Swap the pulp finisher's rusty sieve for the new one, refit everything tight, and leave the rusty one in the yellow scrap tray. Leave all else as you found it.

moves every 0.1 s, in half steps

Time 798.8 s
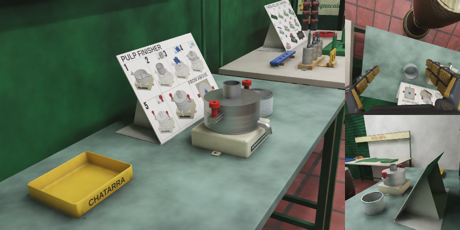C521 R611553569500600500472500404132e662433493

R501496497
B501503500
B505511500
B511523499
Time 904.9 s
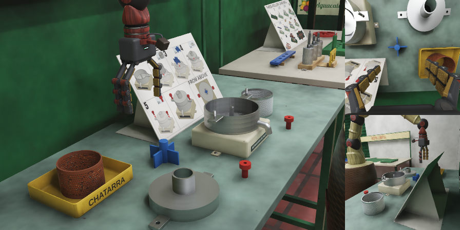C521 R479582487499600500445500417128e563457454

R601464586
R602468585
R602470583
R601474586
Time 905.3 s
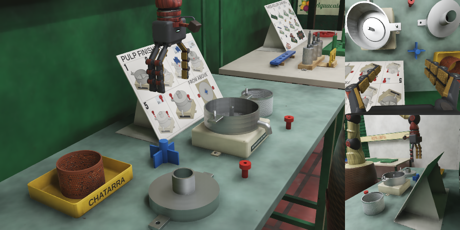C521 R499576504499600500445499417128e576450458

R601476586
R602480585
R602484585
R603488587
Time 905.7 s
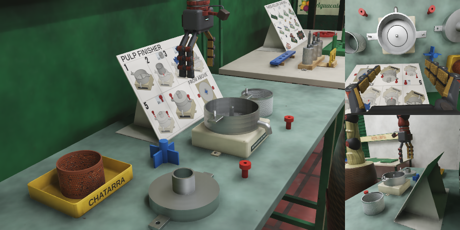C521 R519572522499600500445499417128e587447463

R603494587
R602500585
R602504585
R602512583
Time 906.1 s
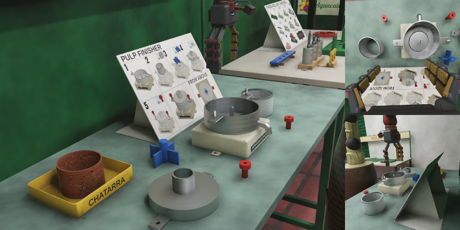C521 R540572539499600499445499417128e595446470

R602520583
R599534580
R594546579
R586566572
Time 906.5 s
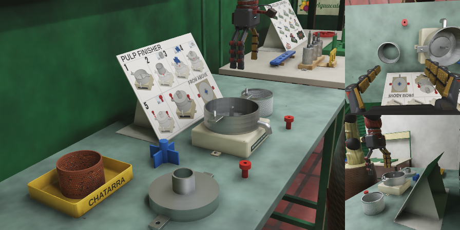C521 R560579556499600499444499417128e601450480

R574582561
R551594541
R530590522
R512570505
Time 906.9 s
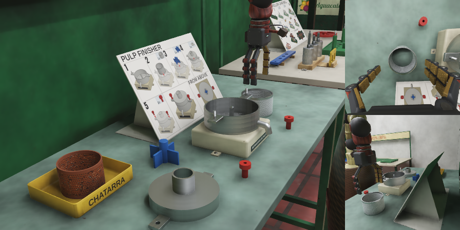C521 R571597566500600499444499417128e602459492

R504546499
R501520497
hold
hold
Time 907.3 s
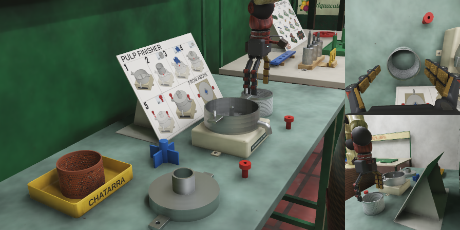C521 R571603566500600500444500417128e601462495

hold
hold
hold
R501498496
R500498494
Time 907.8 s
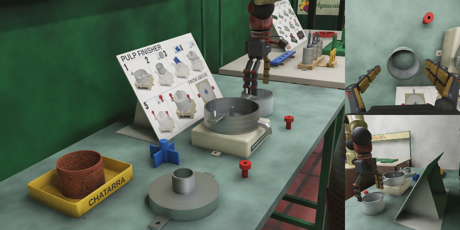C521 R571604566500600500444500417128e601462495

hold
hold
hold
R497508497
R492520496500500500472
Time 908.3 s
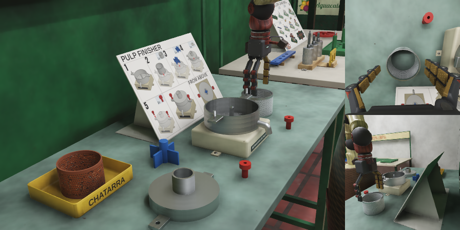C521 R571604566500600500444500417128e600463495

R492528496
R497522499
R501510497
hold
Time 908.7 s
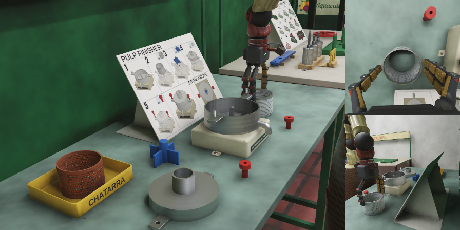C521 R570610565500600500444500417120e599466497

hold
hold
hold
R499482498
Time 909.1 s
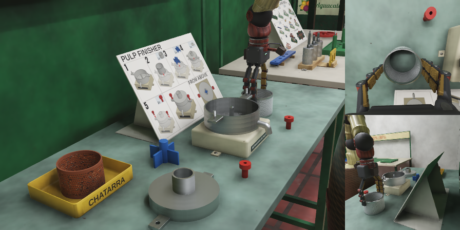C521 R570609565500600500444500417109e599465497

R499460496
R498422492
R495390485
R488372470
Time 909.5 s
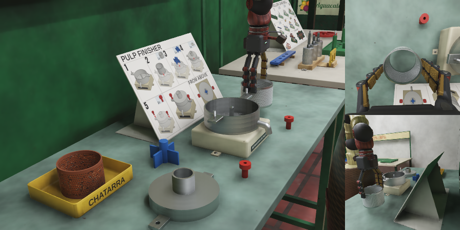C521 R569596564500600501444500417109e601458490

R480368456
R469376441
R460386427
R452406408
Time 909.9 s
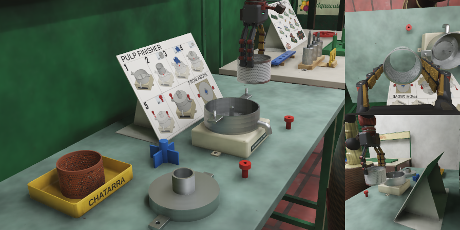C521 R563572553500600501444501417109e604446474

R446424395
R440454385
R437478381
R437510379
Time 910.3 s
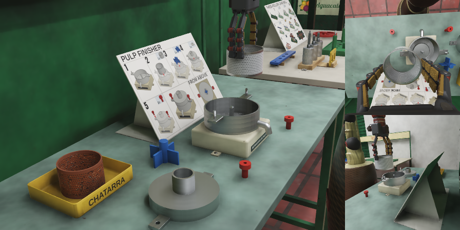C521 R551562531501600501444501417109e605439458

R439534385
R451558404
R465568429
R481562460
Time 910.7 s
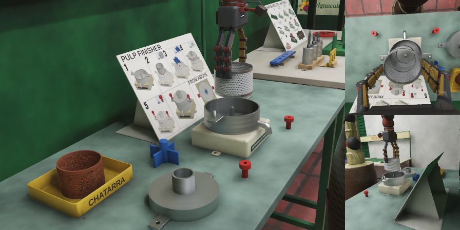C521 R540572512501600501444501417109e601440453

R495544485
R501522497
hold
hold
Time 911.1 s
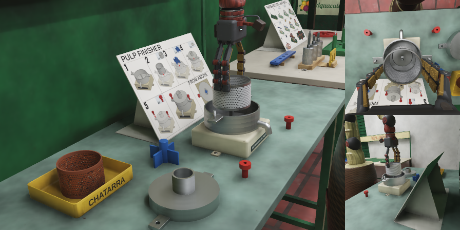C521 R540579510500600500444500417109e598442455

hold
R502510499
R502526499
R504544499
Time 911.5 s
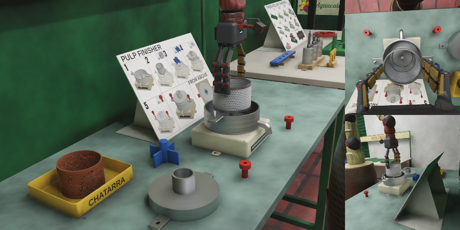C521 R540581510500600500444500417109e597443457

R504550499
R504544499
R501530497
R501518497
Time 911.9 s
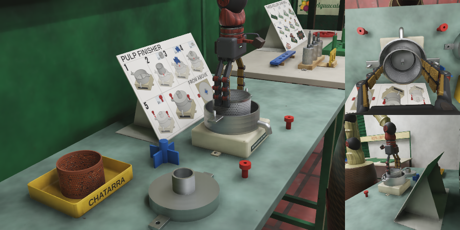C521 R540591510501600500444500417109e593446460

R503514497
R501506497
hold
hold
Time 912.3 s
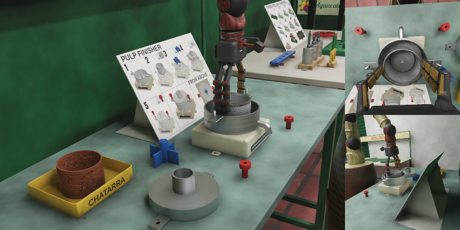C521 R540593510500600500444500417109e592447461

R502500499500500500515
R502498499
hold
hold
hold
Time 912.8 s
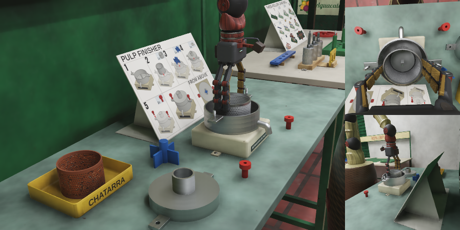C521 R540594510500600500444500417115e592447461

hold
hold
hold
R501482497
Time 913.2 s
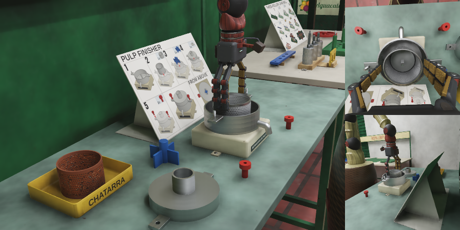C521 R540593510500600500444500417124e592447461

R499468496500500500460
R484452488501500502460
R466446477500500500460
R435444462
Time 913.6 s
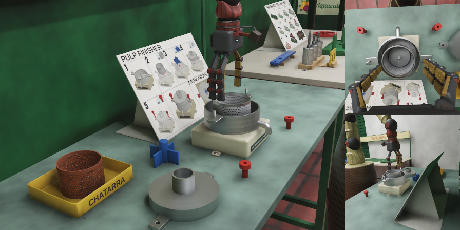C521 R535584507500600501444500417120e594444457

R411452451
R395472441500500500460
R391488440498500501460
R393510440498500501460
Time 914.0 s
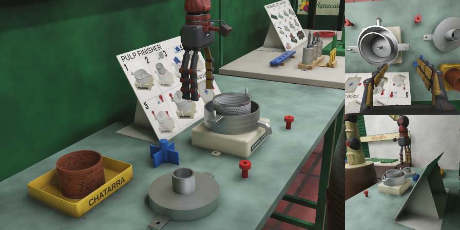C521 R516579497501600501444501417092e586445453

R393528441499500503460
R401550445499500503460
R411564451
R434574462
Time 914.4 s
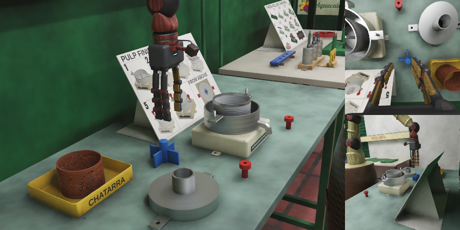C521 R493590485502600500444501417053e570454453

R456574474
R482560489
R497540497
R505520503
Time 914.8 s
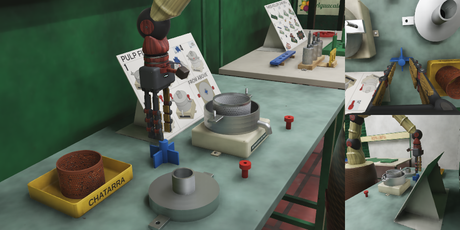C521 R489602483501600500444501417043e562461454

R505506503
hold
hold
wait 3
R503496503
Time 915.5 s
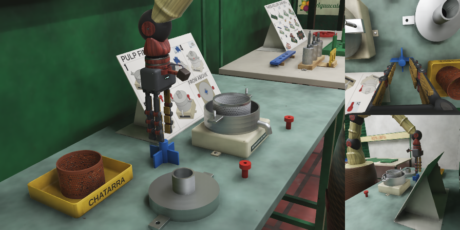C521 R489602483500600500444500417043e561462454

hold
hold
hold
R504508499
R504518499
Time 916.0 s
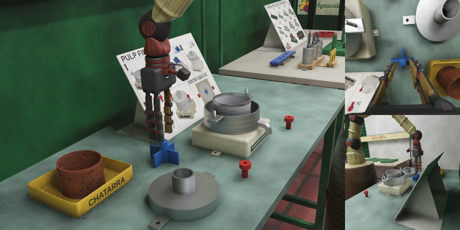C521 R489602483500600500444500417043e561462454

R502532499
R501536502501500502473
R503532501
R503518501
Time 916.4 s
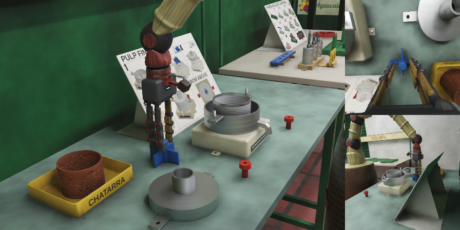C521 R489610483500600500444500417043e558466456

R504504499500500500500
R504500499
hold
hold
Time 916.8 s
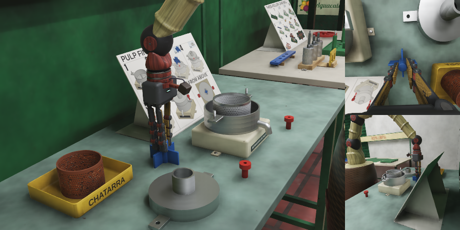C521 R489611483500600500444500417025e558466456

R503484501
R503466501
R505432503
R512406505
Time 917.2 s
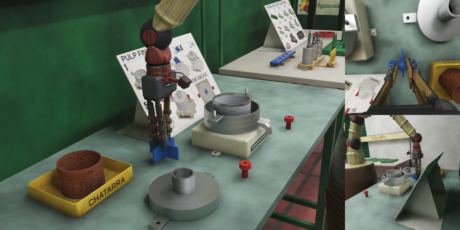C521 R489605483500600500444500417024e561463455

R524384511
R540380519
R556386531
R571396538
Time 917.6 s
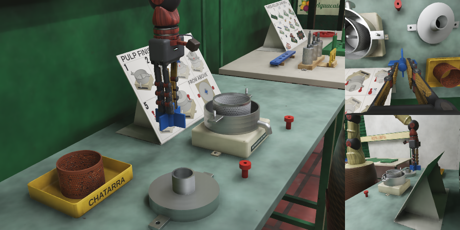C521 R496582487499600500444500417024e575450452

R586414546
R598430551
R606450557
R611464559
